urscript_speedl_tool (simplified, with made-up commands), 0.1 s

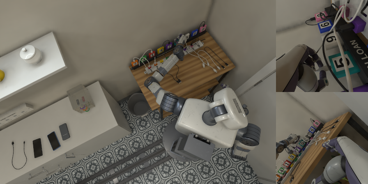R 484 1415 454, -92 -2 40, 40 -1 92, 96, tips 15 -12 123, 21 106 124, 4 106 125, -13 107 122, -28 104 102. L 167 1313 925, -42 40 81, -86 9 -50, 2, tips 18 -34 106, 19 -58 108, 7 -45 64, -10 -43 57, -22 -41 52. Base. Camera 2256, -13 94 32, 99 13 0

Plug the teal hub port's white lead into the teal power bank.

right: speedl(in_tool([0.000, 0.000, 0.000, 0.00, 0.00, 0.00]), a=5)
right: rq_move(0)
right: set_thumb([0.000, 0.000, 0.000])
right: set_index([0.000, 0.000, 0.000])
right: set_middle([0.000, 0.000, 0.000])
right: set_ring([0.000, 0.000, 0.000])
right: set_little([0.000, 0.000, 0.000])
left: speedl(in_tool([0.013, -0.002, 0.002, 0.00, 0.00, 0.00]), a=5)
left: rq_move(255)
left: set_thumb([0.000, 0.000, 0.000])
left: set_index([0.000, 0.000, 0.000])
left: set_middle([0.000, 0.000, 0.000])
left: set_ring([0.000, 0.000, 0.000])
left: set_little([0.000, 0.000, 0.000])
set_base([0.000, 0.000, 0.00])
